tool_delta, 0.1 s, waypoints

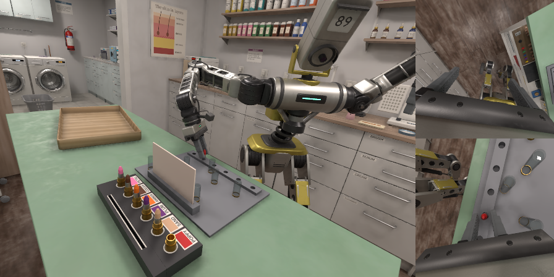R 16 355 732, 39 91 -15, -36 0 -93, 27. L 644 93 588, 0 100 0, -100 0 -6, 110. Base. Camera 398, 3 37 93, 100 -9 0

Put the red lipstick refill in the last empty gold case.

R500500499500500500473 L500500500 B500500500
